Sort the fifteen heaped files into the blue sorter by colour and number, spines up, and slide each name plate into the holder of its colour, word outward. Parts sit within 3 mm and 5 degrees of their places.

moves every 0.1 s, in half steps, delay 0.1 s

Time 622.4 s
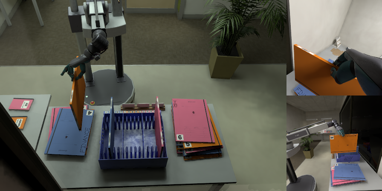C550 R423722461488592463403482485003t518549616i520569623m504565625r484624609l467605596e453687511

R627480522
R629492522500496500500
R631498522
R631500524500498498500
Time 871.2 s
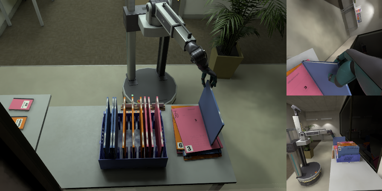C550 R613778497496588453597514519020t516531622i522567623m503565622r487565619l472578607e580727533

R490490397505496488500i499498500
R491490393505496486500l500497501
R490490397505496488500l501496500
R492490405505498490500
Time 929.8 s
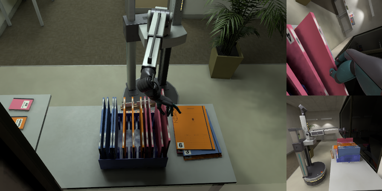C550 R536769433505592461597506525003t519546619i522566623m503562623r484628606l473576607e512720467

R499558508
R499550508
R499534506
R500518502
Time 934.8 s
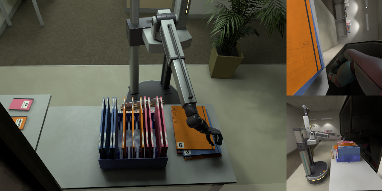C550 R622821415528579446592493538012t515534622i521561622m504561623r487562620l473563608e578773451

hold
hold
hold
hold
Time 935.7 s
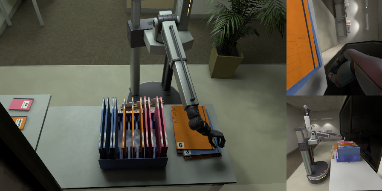C550 R622820414528579446592493538012t515534622i521561622m504561623r487562620l473563608e578773450

hold
R498522502t500497501i500504501m500504500r500503500l500504500
R498544504t500493501i500507501m500507500r500507500l500507500
R498554504t500490500i500510500m500510499r500509500l500510500
R495552506t500489500i500511500m500511500r500509500l501509500
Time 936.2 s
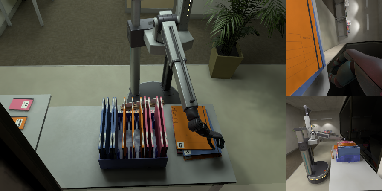C550 R622828414529579446592493538024t515528622i521567623m504567623r487568620l472569608e578780451

R488540517t500488500i500511500m500511500r500511500l501508499
R481526532t500488500i500511499m500511500r500512500l500510498
R476512544i500508499l499509498
R471504549
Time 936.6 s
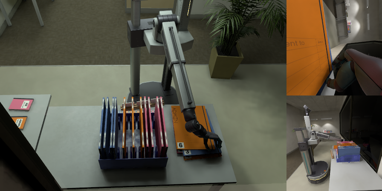C550 R619834420529579445592493538051t513515622i521580623m504581623r487581620l473581606e575785457

R471502553
R471502553t504499500
R473502550t505499500
R476498544t506499500
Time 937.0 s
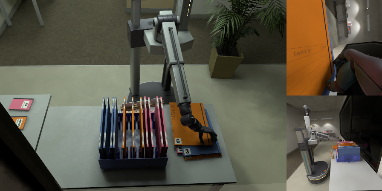C550 R613834431529579445592493539054t511513622i521582623m504582623r487582620l472584606e570784468

R486478519t507500500
R498460496
R503468488t502500500
R503488494500500498500t498500500
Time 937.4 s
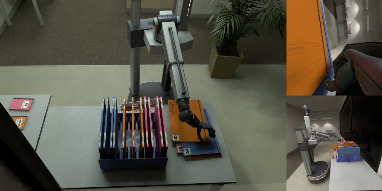C550 R612828433528579446592493538054t518513622i521582623m504582623r487582620l472584606e569779469

hold
hold
R507496509503512488500t499501500i500497500m500498500r500499500l500504499
R516494520506524477500t499505500i500494500m500495500r500495500l500501500
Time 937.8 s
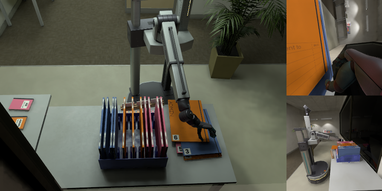C550 R612828433530578445593490536054t516513622i521582623m504582623r487582620l472585605e569780471

R517494530507532469500t499508500i500491500m500492500r500492500l500497501
R513494531508536463500t500510500i500489500m500490500r500489500l500493502
R497494534508538459500t500508500i500495500m500495500r500494500l500491502
R479494534508540459500t500506500i500496500m500495500r500494499l501490502
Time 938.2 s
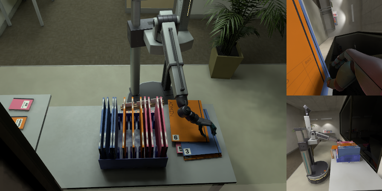C550 R615826440535573441593464510034t515522622i521571623m504572623r487572620l472580607e568786485

R461494532508540461500t500504500i500497500m500496500
R449494531508540461500t500500499i500498500m500498500l500495500
R445494533508540459500t501510497i500492499m500496499r500499500l500497500
R447494533508540459500t500501500i500499500m500499500l500499500
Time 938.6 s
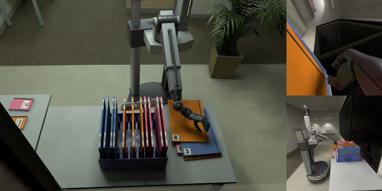C550 R606824447537566435577439482027t515526621i521567623m504569623r487569619l472572608e561793502

R447494531508540459500t500505499i500497499m500498499l500499500
R445494531508540459500t501511497i500494499m500496499
R445496531508540461500t500499500i500501500m500501500
R449496529508538463500t500503499i500499500m500499500
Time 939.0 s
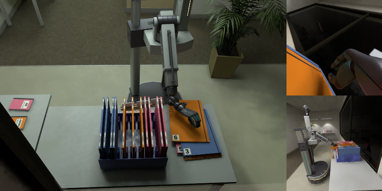C550 R594822454536559428547422459013t516535619i521562622m504565622r487569619l472571608e558798518

R455496526507534467500t499492503i500506501m500503501
R464496521507526475500
R481498510503516486500
R494500501
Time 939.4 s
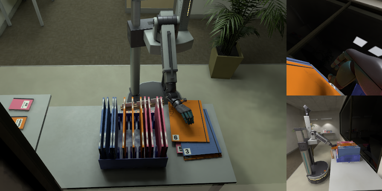C550 R587821458533556424523417449024t515528622i521568623m504568623r487569619l472571608e558800527

Rt500499500
R500500498500500500500
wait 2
R500500496
hold
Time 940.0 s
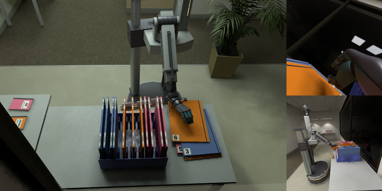C550 R587821458533556424523417449025t515527622i521568623m504568623r487569619l472571608e558800527

hold
hold
B498500500
B489499500
B477498500
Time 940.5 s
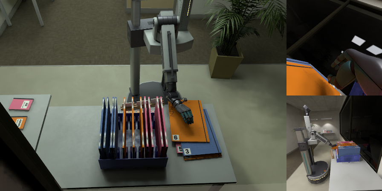C550 R587822459533556424523417449025t515527622i521568623m504568623r487569619l472571608e558800529

B464497500
B454497500
B445496500
B439495500
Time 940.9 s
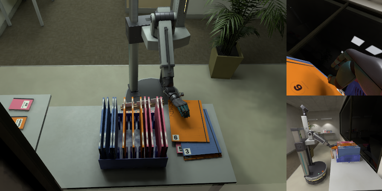C550 R581821477533556424523417449025t515527622i521568623m504568623r487569619l472571608e552800546

B435495500
B434495500
B435495500
B439496500
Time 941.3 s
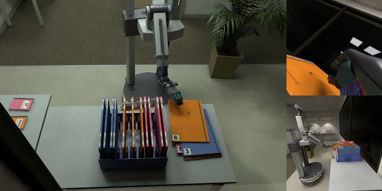C550 R572821503533556424523417449025t515527622i521568623m504568623r487569619l472571608e544800572

B445496500
B454496500
B465497501
B476498501
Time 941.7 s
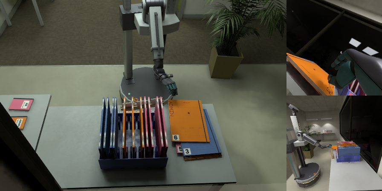C550 R566821522533556424523417449025t515527622i521568623m504568623r487569619l472571608e538800591

B489499500
hold
hold
hold
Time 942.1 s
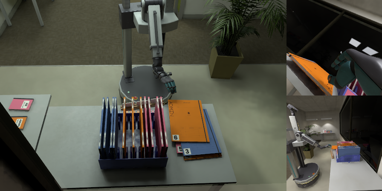C550 R566822524533556424523417449025t515527622i521568623m504568623r487569619l472571608e537800593

hold
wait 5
R498502498
hold
hold
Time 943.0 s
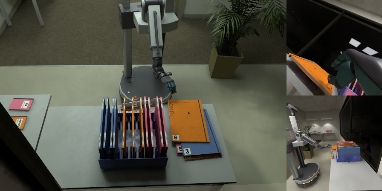C550 R565821525533556424523417449025t515527622i521568623m504568623r487569619l472571608e537800594

hold
R472510497
R450526495
R459554492
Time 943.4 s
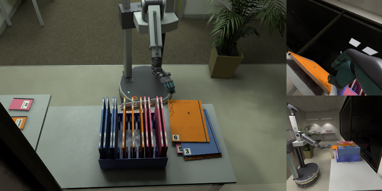C550 R560824524533556424523417449025t515527622i521568623m504568623r487569619l472571608e533802593

R483574486
R505564470
R518538456
R525516446
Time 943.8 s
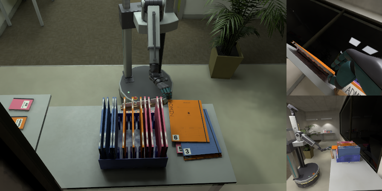C550 R560836519533556424523417449026t515527622i521568623m504568623r487569619l472571608e533814587

R523504446
R516500461
R508498483
hold
